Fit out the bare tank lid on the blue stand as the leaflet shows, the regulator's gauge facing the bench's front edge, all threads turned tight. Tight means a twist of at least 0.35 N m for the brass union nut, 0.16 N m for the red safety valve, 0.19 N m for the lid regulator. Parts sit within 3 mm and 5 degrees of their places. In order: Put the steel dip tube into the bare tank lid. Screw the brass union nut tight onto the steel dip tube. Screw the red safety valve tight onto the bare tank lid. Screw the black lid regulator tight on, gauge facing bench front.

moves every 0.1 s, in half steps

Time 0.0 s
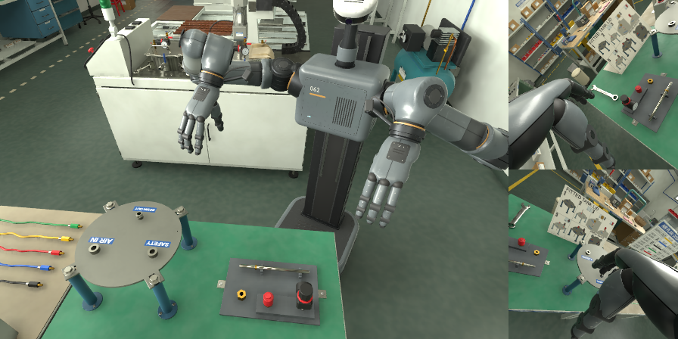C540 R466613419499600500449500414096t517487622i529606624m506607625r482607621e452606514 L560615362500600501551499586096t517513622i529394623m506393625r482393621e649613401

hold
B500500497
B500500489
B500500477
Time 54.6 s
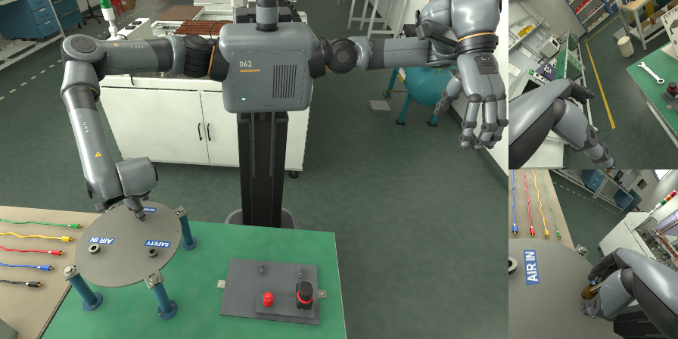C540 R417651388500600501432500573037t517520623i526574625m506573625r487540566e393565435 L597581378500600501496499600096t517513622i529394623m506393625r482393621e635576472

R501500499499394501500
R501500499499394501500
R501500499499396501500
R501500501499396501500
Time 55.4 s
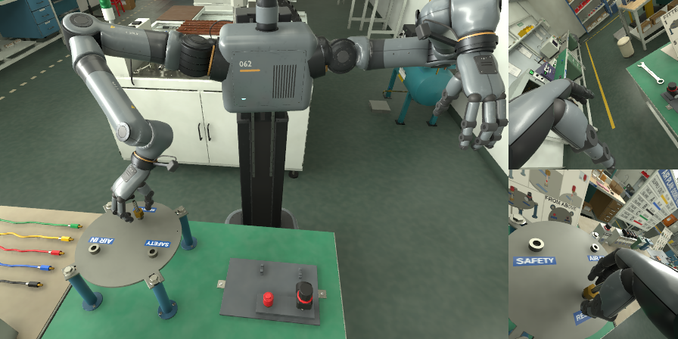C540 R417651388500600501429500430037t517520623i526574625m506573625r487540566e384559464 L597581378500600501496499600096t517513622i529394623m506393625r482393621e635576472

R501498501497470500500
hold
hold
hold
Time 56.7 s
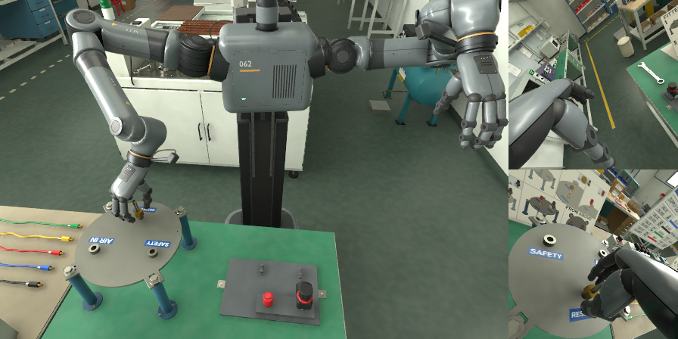C540 R417651388500600500439500421034t517521623i526572625m506571625r487540566e383559469 L597581378500600501496499600096t517513622i529394623m506393625r482393621e635576472

Ri500495500m500494500
Rt500504500i500495500m500494500
Ri500495500m500494500 L500500500
Rt500504500i500495500m500494500
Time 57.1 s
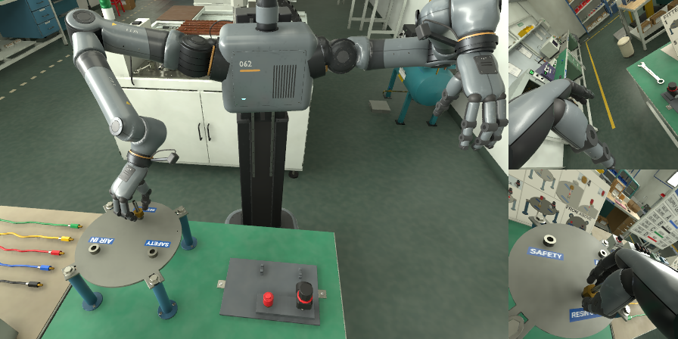C540 R417651388500600500439500421021t517526623i525566625m506563625r487540566e383559469 L597581378500600501496499600096t517513622i529394623m506393625r482393621e635576472

Rt500504500i500495500m500494500
Rt500504500i500495500m500500499
Rt500499500i499494500
Rt501508498i500496498m500494497
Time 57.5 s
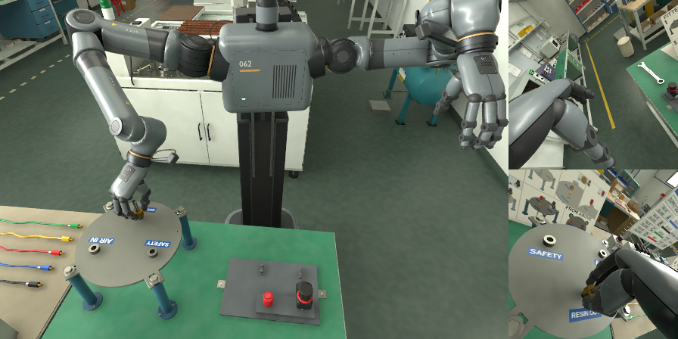C540 R417651388500600500439500421018t517527624i525561626m506563625r487540566e383559469 L597581378500600501496499600096t517513622i529394623m506393625r482393621e635576472

Rt502518495i499492497m500488496r500500497
Rt502523492i499490496m500486495
R501498501501532499500t502520494i499491497m500489496r500500497
R500500500501576499500r500500497
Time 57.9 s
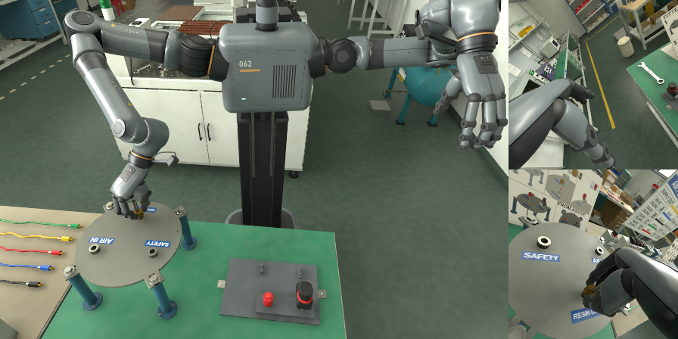C540 R417651388500600500426500433014t517530623i525561625m506561625r487540563e384559466 L597581378500600501496499600096t517513622i529394623m506393625r482393621e635576472

R499500499501598501500t502521493i499490496m500487494r500500497e522502394
R500500500501604501500t502524491i499489496m500486494r500500497
R500500500501606501500t503527489i499488495m500485493r500500497
R500498500500606500500
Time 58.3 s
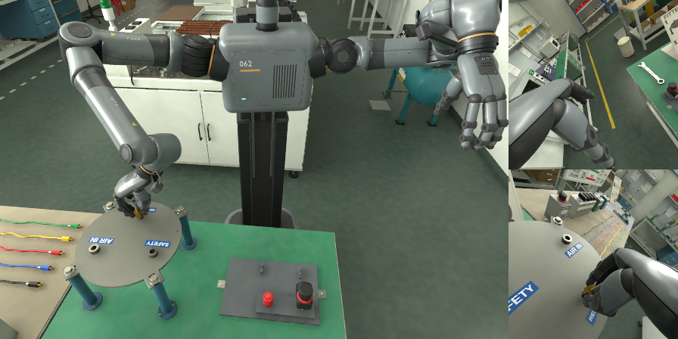C540 R417651388500600500400500505013t517530623i525560624m506561625r487540559e389561446 L597581378500600501496499600096t517513622i529394623m506393625r482393621e635576472

R499498501500606500500r500501498
R499500501500606500500
R499498501501606501500e516516468
R499498501500604500500t502526490r500501499
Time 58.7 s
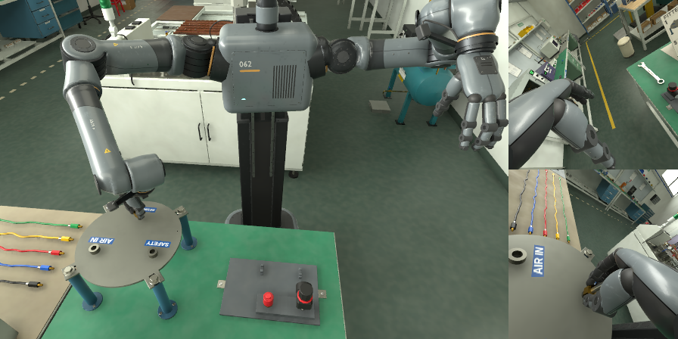C540 R417652388499600501435499576013t517530623i525560624m506561625r487541558e393565435 L597581378500600501496499600096t517513622i529394623m506393625r482393621e635576472

R499498501500604500500
R499498501500604500500
R499498501500604500500
R499498501497604500500
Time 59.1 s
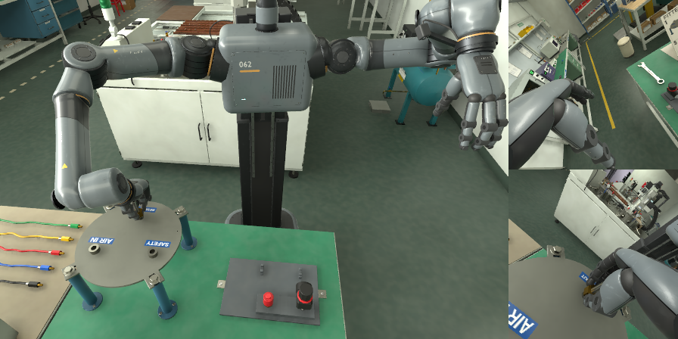C540 R417652389499600502509498600013t516530623i525560624m506561625r487542557e392569436 L597581378500600501496499600096t517513622i529394623m506393625r482393621e635576472

R499498501497604500500e479500535
R499498501499606499500
R499500501500606500500
R499500501499604501500
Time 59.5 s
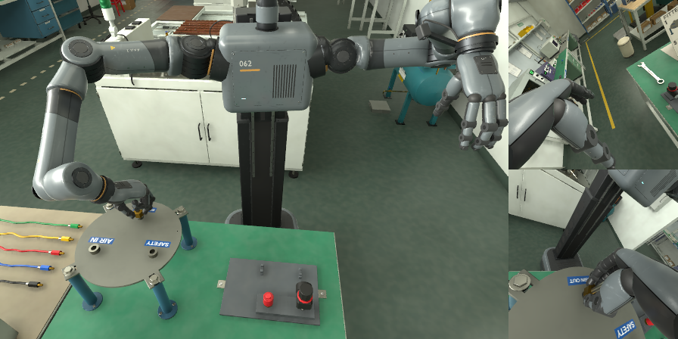C540 R417652389500600502578499563013t516530623i525560624m506561625r487542557e387569445 L597581378500600501496499600096t517513622i529394623m506393625r482393621e635576472

R500498500497604500500
R500500500497604500500
R500500500497606500500
R500500500499606501500
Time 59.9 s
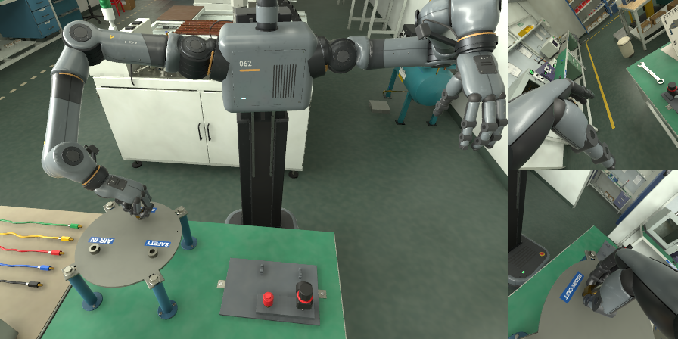C540 R418652389500600502599500488013t516530623i525560624m506561625r487542557e383564462 L597581378500600501496499600096t517513622i529394623m506393625r482393621e635576472

R500500500499606501500
R500500500499604501500
R499500501497592500500
R499498501497576500500
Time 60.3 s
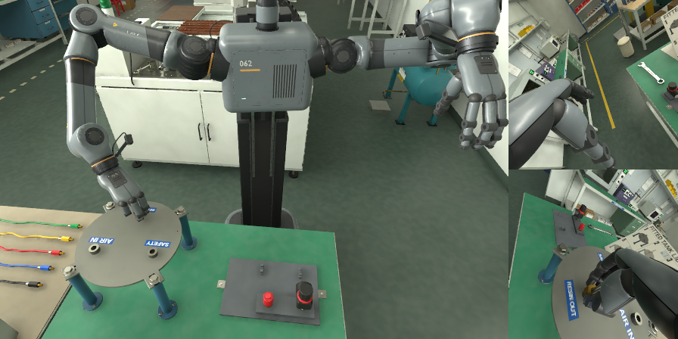C540 R418652389501600502565500424013t516531623i525560624m506561625r487542557e384558476 L597581378500600501496499600096t517513622i529394623m506393625r482393621e635576472

R499500501499566501500
R499500501499550501500
R499498501499526501500 L497500500
hold
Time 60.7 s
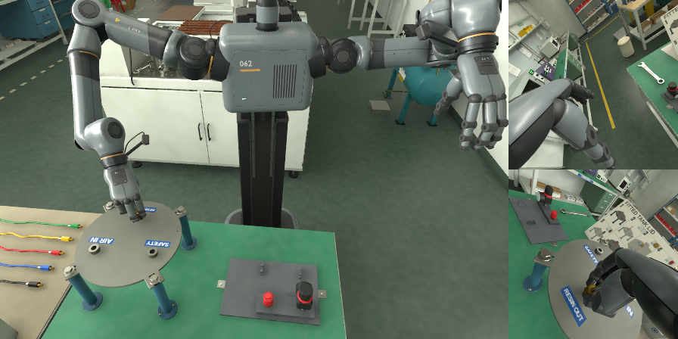C540 R418652389501600501539501408013t516530623i525560624m506561625r487542557e385554479 L597581378500600501496499600096t517513622i529394623m506393625r482393621e635575472

hold
hold
R497498503500496500500t501515496i500494498m500491497
Rt500501500i500499500m500499500
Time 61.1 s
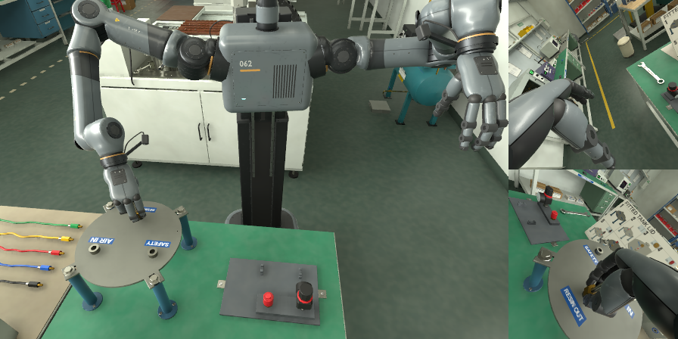C540 R418652389502600501540500408014t517530623i525561624m506561625r487542557e385554479 L597581378500600501496499600096t517513622i529394623m506393625r482393621e635575472

R499498501499494501500t500499500i500501500m500501500
R497500503500488503500t500499500i500501500m500501500
R497500503500466503500t500498499i500501499m500502499
R499500501500442500500i500501499m500502499 L500498500
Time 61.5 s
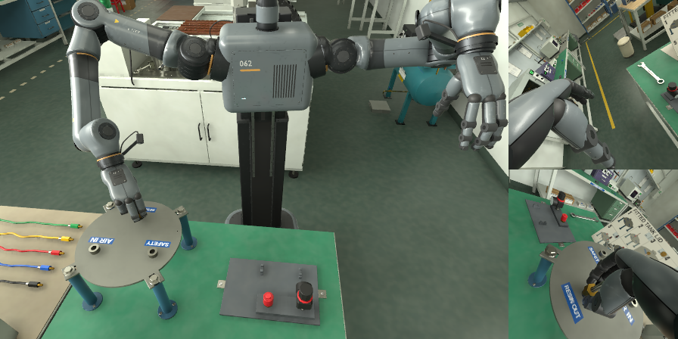C540 R418652389501600501556501417020t517528623i525564624m506564625r487542557e385555479 L597581378500600501496499600096t517513622i529394623m506393625r482393621e635575472

R501500501500428500500t500493500i501507500m500509499r500499503
R501502501500414500500t500492500i501511500m500511499r500499505 L500500500
R500502500500402500500t500494501m500508500r500498506
R499500499500396500500i500504500m500503500r500499506
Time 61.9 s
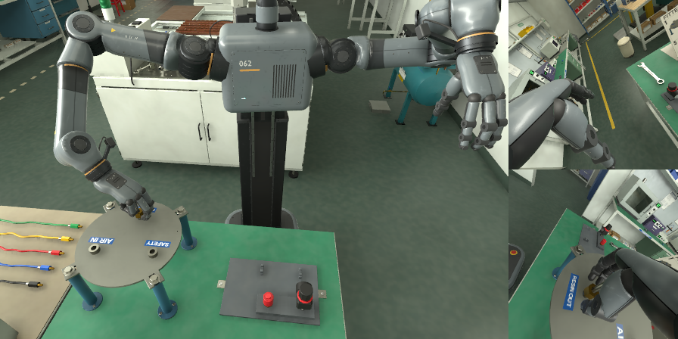C540 R417652390500600501596500470037t517520623i526574624m506574624r487540563e383561470 L597581378500600501496499600096t517513622i529394623m506393625r482393621e635576472

R499500499500394500500
R500500500500394500500m500499500r500500503
R500500500501394501500e515530419
R499500499501394501500
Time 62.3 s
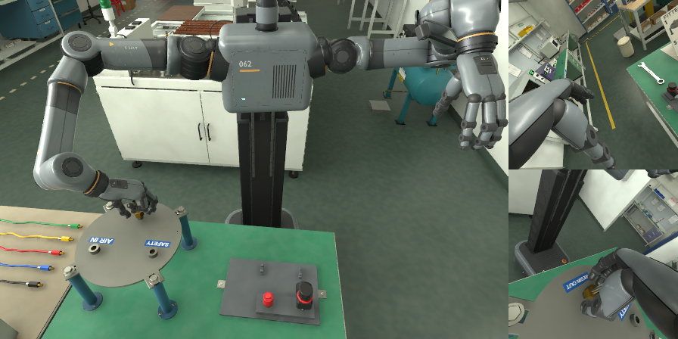C540 R417652389501600500587499549037t517520624i526574624m506574624r487540566e384568454 L597581378500600501496499600096t517513622i529394623m506393625r482393621e635576472

R500498497501396501500
R500500500500396503500e526510437
R499500499500394503500
R500500497500394503500e527492454
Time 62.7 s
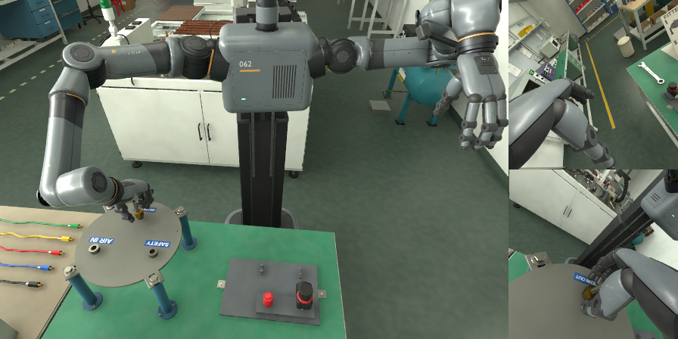C540 R417652389501600501527499596037t517520624i526574624m506573624r487540566e389571440 L597581378500600501496499600096t517513622i529394623m506393625r482393621e635576472

R500500497500394503500
R501500499499394504500
R501500499499394504500
R500500497499394501500
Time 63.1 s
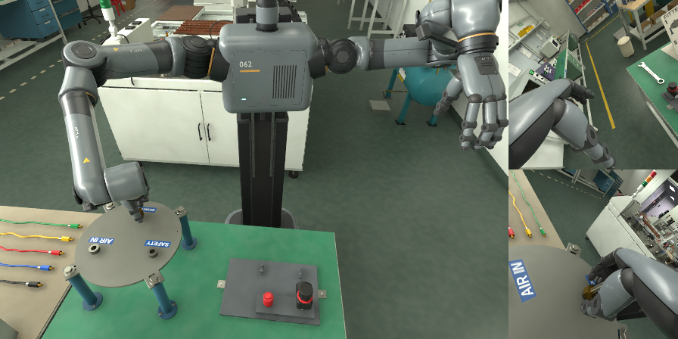C540 R417652388500600501449499586037t517520624i526574624m506573624r487540566e393569435 L597581378500600501496499600096t517513622i529394623m506393625r482393621e635576472

R500500500499394501500
R500500500499394501500e492476520
R501500499499394501500
R503500500499396501500
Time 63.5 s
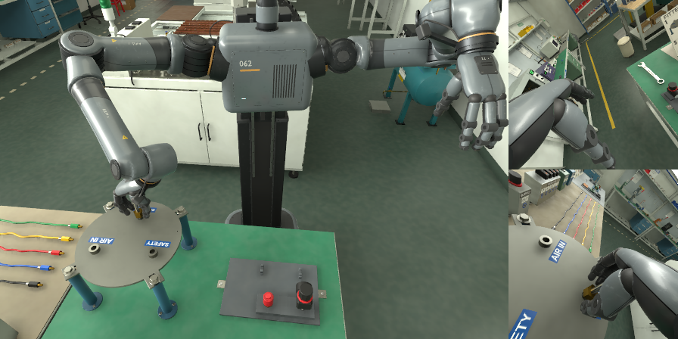C540 R417652388499600501403499523037t517520624i526574624m506573624r487540566e391564439 L597581378500600501496499600096t517513622i529394623m506393625r482393621e635575472

R501500501499396499500
R501498501499394499500
R501498501500394500500
R501500501500396500500
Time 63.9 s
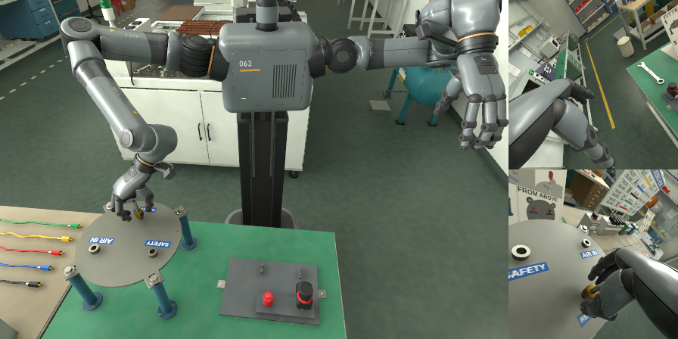C540 R417652388499600501415500447037t517520624i526574624m506573624r487540566e385560456 L597581378500600501496499600096t517513622i529394623m506393625r482393621e635576472

R501500501499404499500
R501500501499438499500
hold
R500500500499498499500
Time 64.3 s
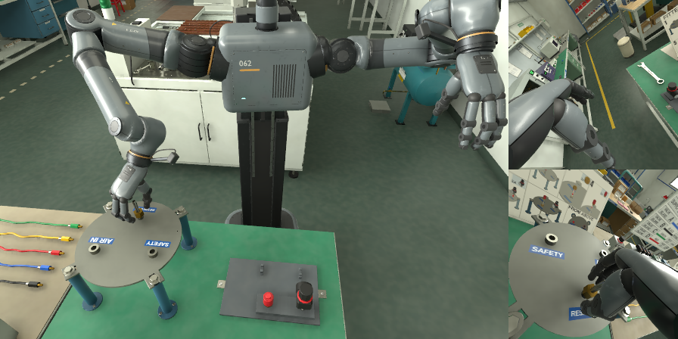C540 R417652389499600501441500419037t517520624i526574624m506573624r487540566e383559469 L597581378500600501496499600096t517513622i529394623m506393625r482393621e635576472

hold
Rt500503500i500498500m500498500
Rt500505500i500496500m500495500
Rt500505500
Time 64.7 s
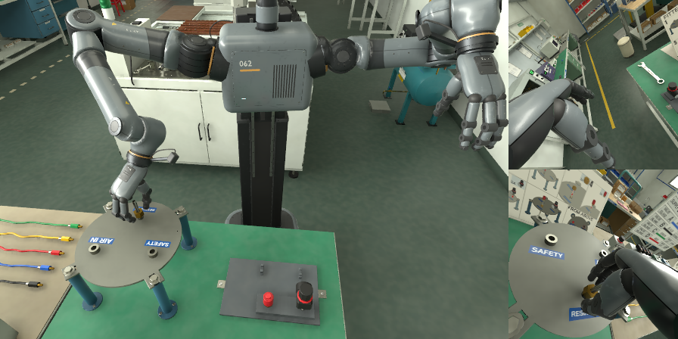C540 R417652389500600500441500420031t517523624i526571624m506570624r487540566e383559469 L597581378500600501496499600096t517513622i529394623m506393625r482393621e635576472

Rt500505500i500496500m500495500
Rt500504500i500496500m500495500
Rt500504500i500496500m500495500 L500500500
Rt500504500i500496500m500495500
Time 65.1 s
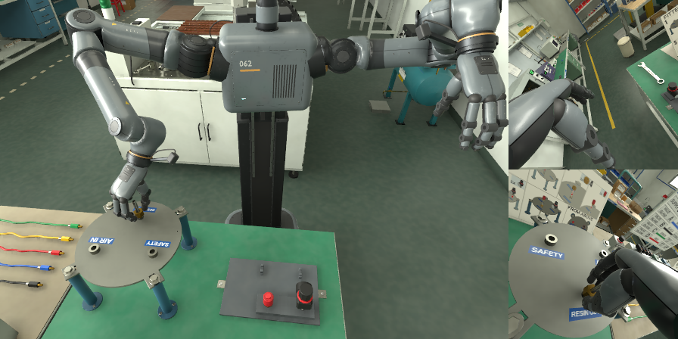C540 R417652388500600500440500420021t517528624i525567624m506564624r487540566e383559469 L597581378500600501496499600096t517513622i529394623m506393625r482393621e635576472

Rt500505500i500496500m500495500
Rt500499500i500496500m500495500
Ri500496501m500501500
Ri500496500m500501499
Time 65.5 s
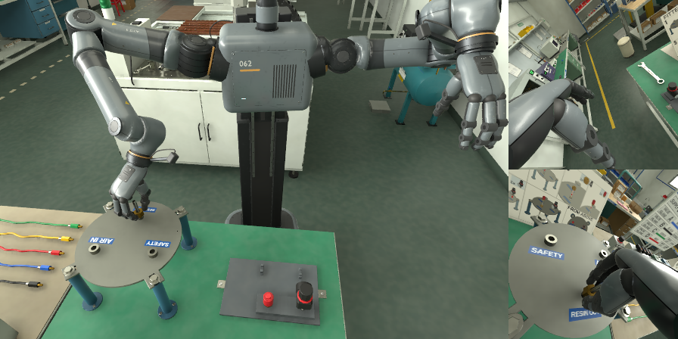C540 R417652388500600500440500420019t517527624i525563625m506563625r487540566e383559469 L597581378500600501496499600096t517513622i529394623m506393625r482393621e635576472

Rt501513497i500497499m500494498r500500499
R501500501t502522494i499493497m500489496r500500497
Rt502520494
R500500500500506500500t502520494i499491497m500489496r500500497
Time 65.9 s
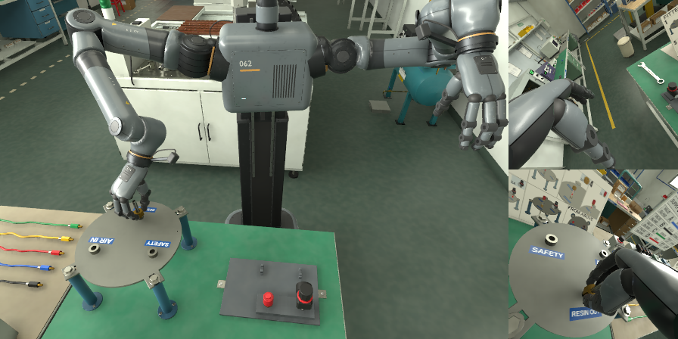C540 R418652389500600500440500420015t517531624i525562624m506562625r487540564e383559469 L597581378500600501496499600096t517513622i529394623m506393625r482393621e635576472

R499500499500540500500m500489495r500500497
R499500499500578500500r500500497
R499500499500594500500t502521493m500489495r500500497
R499500499500596500500t502524491i499490496m500487494r500500497e524512410
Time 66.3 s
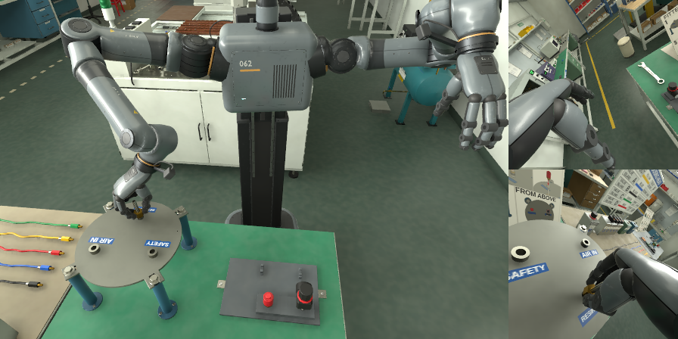C540 R417652388500600500406500465014t517531624i525561624m506562624r487540560e385561456 L597581378500600501496499600096t517513622i529394623m506393625r482393621e635576472

R499500499501596501500t502527490i499489496m500486494
R499500499501596501500t503528489r500501498
R497500500500596500500i499489496m500485493
R497500500500596500500r500501499
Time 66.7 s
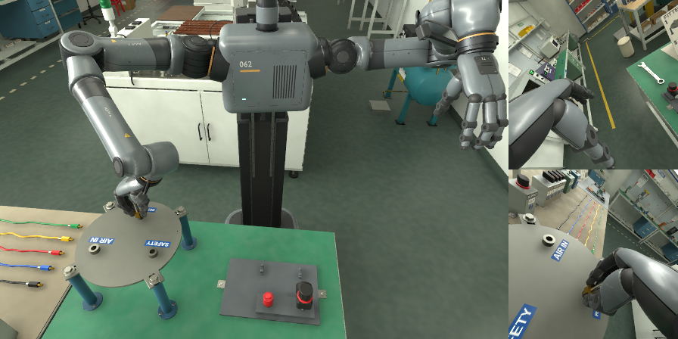C540 R417652388500600500407500537014t517531624i525561624m506562625r487541558e390564441 L597581378500600501496499600096t517513622i529394623m506393625r482393621e635576472

R497500500500596500500
R497500500500594500500r500501499
R499500501500594500500e508516483
R497500503500596500500
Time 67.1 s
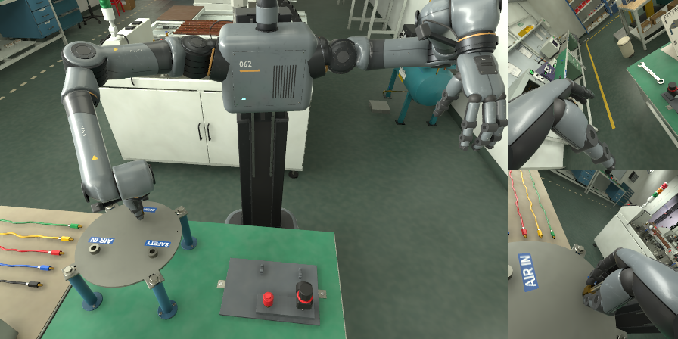C540 R417652388499600501455499589013t517531624i525561624m506562625r487542557e393569435 L597581378500600501496499600096t517513622i529394623m506393625r482393621e635576472

R497500503500596500500
R497500503500594500500
R497500503499596499500
R497500503499596499500
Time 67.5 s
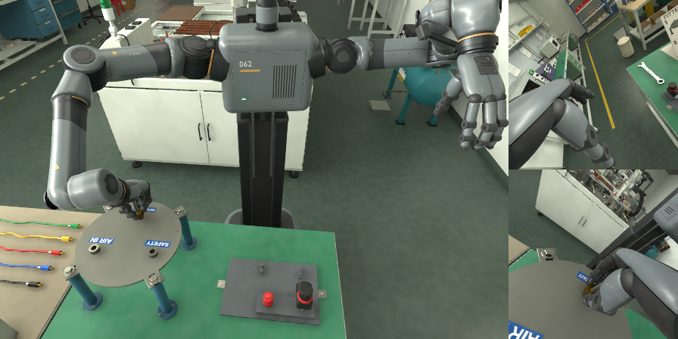C540 R417652389500600501526499596013t517531623i525561624m506562625r487542557e391572438 L597581378500600501496499600096t517513622i529394623m506393625r482393621e635576472

R500500503500596500500
R500500503499594501500e479486546
R500500503497576500500
R500498503499556499500
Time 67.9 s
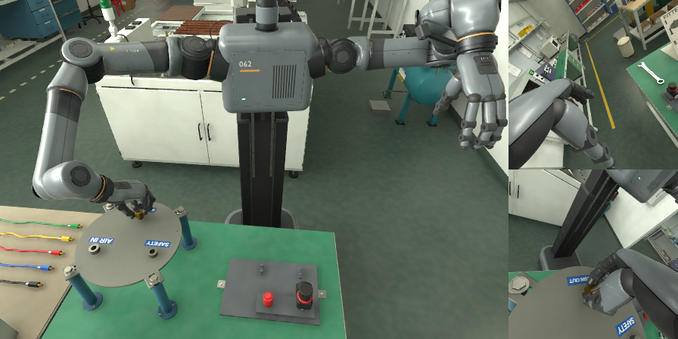C540 R417652389500600502578499562013t517531624i525561624m506562625r487542557e386570446 L597581378500600501496499600096t517513622i529394623m506393625r482393621e635576472

R499498501499548499500
R499500501500546500500
R501500501499546501500t503524491i499491497m500486493r500501500
R501498501497546500500t503526490i499490497m500485493
